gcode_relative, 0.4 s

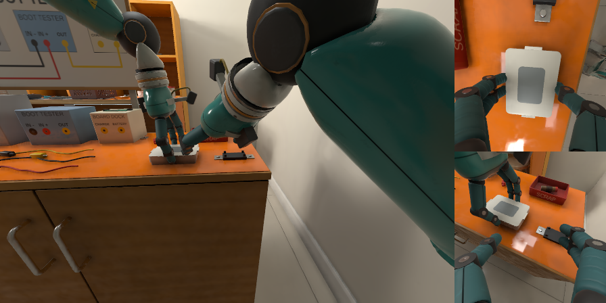R 440 157 66, 59 56 -59, 75 -65 13, 95, tips 0 -57 146, 12 56 147, -12 56 147. L 465 277 24, 12 -10 -99, -90 -43 -6, 72, tips 0 45 145, 12 -43 146, -12 -44 146. Base. Camera 170 31 164, 87 31 -37, 34 -94 0

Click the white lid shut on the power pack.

T1 G91 G1 X0.0 Y0.0 Z0.0 A0.0 B0.0 C0.0 S95.5
T2 G91 G1 X0.0 Y0.1 Z16.0 A0.0 B0.0 C0.0 S57.0
